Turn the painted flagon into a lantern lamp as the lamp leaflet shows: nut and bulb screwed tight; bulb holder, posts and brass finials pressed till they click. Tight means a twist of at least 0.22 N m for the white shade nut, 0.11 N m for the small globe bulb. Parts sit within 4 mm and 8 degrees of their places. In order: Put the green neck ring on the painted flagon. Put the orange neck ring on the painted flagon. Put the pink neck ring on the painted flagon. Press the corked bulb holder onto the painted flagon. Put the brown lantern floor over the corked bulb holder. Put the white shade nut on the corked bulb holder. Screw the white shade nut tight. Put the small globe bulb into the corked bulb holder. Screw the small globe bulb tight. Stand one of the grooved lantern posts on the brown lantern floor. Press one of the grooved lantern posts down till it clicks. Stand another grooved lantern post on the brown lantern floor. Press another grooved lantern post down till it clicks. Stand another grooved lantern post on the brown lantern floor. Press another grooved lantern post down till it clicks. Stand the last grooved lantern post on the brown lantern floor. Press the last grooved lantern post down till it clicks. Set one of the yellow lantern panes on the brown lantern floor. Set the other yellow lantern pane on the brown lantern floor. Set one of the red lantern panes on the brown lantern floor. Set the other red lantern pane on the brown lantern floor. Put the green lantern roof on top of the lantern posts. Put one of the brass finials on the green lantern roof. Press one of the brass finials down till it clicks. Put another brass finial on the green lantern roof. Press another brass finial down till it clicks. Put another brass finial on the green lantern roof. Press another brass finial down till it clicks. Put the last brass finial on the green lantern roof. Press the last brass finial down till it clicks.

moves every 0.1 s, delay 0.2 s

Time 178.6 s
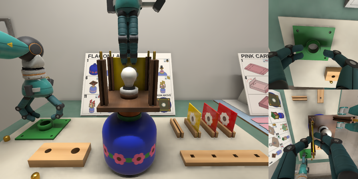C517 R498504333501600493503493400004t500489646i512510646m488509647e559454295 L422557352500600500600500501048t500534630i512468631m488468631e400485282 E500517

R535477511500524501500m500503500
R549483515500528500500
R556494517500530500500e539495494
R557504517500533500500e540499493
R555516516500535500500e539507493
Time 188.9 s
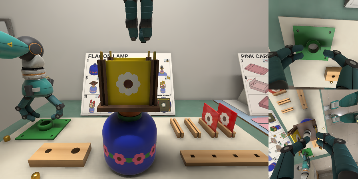C517 R508492315497600494474493404016t500482646i512516646m488516647e576444291 L422557352500600500600500501048t500534630i512468631m488468631e400485282 E500517

R549534529500534499500
R548536529500535499500
R547539528500535499500
R546540527501534500500
R545541526501532500500e518516494
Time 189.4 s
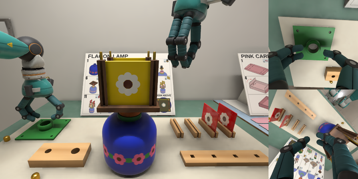C517 R534508331494600496422493438017t500482646i512516646m488517647e594451287 L422557352500600500600500501048t500534630i512468631m488468631e400485282 E500517

R544542526500529499500
R542542525500526499500
R540540524501522499500
R533533519501515500500
R522523513500507500500
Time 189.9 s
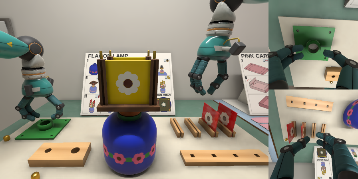C517 R557531345494600499401494489017t500482646i512516646m488517647e602461284 L422556352500600500600500501048t500534630i512468631m488468631e400485282 E500517

R511512507
R503504502501501499500
hold
R500499499500500500500
hold
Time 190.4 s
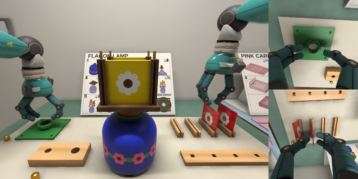C517 R566539350495600500400495499017t500482646i512516646m488517647e602467285 L422557352500600500600500501048t500534630i512468631m488468631e400485282 E500517

hold
hold
R499511501
R499520501
R500521501e496507502
R500514501
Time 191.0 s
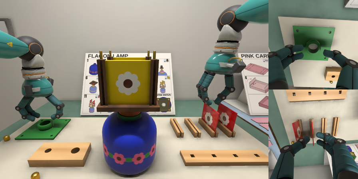C517 R566540350494600500400494499017t500482646i512516646m488517647e602468285 L422556352500600500600500501048t500534630i512468631m488468631e400485282 E500517

R499507500
hold
hold
R501500500t500505500i500497501m500496500
R502500500i500496501m500495500
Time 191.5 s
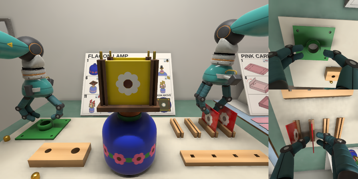C517 R565547350494600500400494499017t500482646i512516646m488517647e601471285 L422557352500600500600500501048t500534630i512468631m488468631e400485282 E500517

Rt500505500i500496500m500495500
Rt500505500i500494500m500495500
Rt500505500i500494500m500495500
Rt500505500m500495500
Rt500505500i500494500m500494500
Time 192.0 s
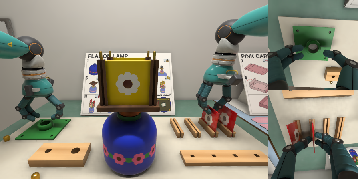C517 R566547350494600500400494499005t500488646i512511647m488511647e601471285 L422557352500600500600500501048t500534630i512468631m488468631e400485282 E500517

Rt500502499i500498499m500498499
Rt500506496i500495497m500496497
Rt500510494i500492496m500493496
Rt500511494i500492496
R500499500t500510496m500493497
R500493500
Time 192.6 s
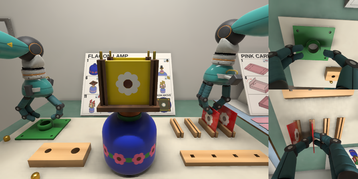C517 R566547350494600500400494499000t500492645i512507647m488508646e601471285 L422557352500600500600500501048t500534630i512468631m488468631e400485282 E500517

R500485500
R499477500
R499470499
R496457499
R492447497
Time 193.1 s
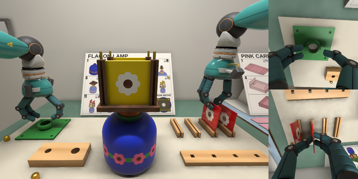C517 R566542350494600500400494499000t500492645i512507646m488508646e602468285 L422557352500600500600500501048t500534630i512468631m488468631e400485282 E500517

R486441495e497470498
R481441493e493469499
R474444490e489472501
R468446488e486474502
R463452487
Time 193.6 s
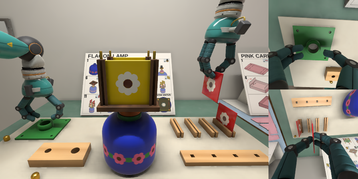C517 R560514348495600500400495499000t500492645i512507646m488508646e602455284 L422557352500600500600500501048t500534630i512468631m488468631e400485282 E500517

R458454486
R454458484
R452463482
R449468481e469480504
R447472481500501500500e465479503
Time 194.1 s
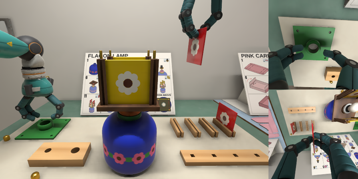C517 R539487341495600500400495499000t500492645i512507646m488508646e591442286 L422556352500600500600500501048t500534630i512468631m488468631e399485282 E500517

R445477480
R443482480
R442488480
R443494479e459492500
R451506482e466498500
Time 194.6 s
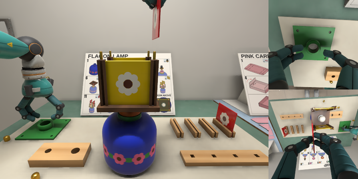C517 R511473330495600500400495500000t500492645i512507646m488508646e572433288 L422557352500600500600500501048t500534630i512468631m488468631e400485282 E500517

R462515486500500501500e475504502
R479517492e489507503
R493514498e498504502
R500508500e501503502
hold
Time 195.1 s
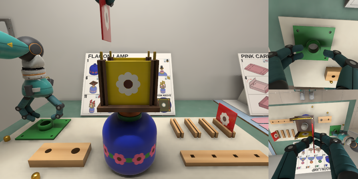C517 R488477322495600500400495500000t500492645i512507646m488508646e556433288 L422557352500600500600500501048t500534630i512468631m488468631e400485282 E500517

hold
hold
hold
hold
hold
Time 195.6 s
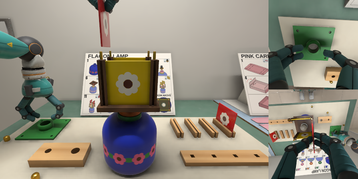C517 R487479321495600500400495500000t500492645i512507646m488508646e556434289 L422557352500600500600500501048t500534630i512468631m488468631e400485282 E500517

R499508501
R499517502499501500500
R499517502
R499511501
R500507500
R500505500
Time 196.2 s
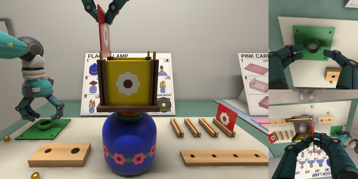C517 R487484322495600499400495501000t500492645i512507646m488508646e556437290 L422557352500600500600500501048t500534630i512468631m488468631e400485282 E500517

hold
hold
hold
R500513499
R501528499
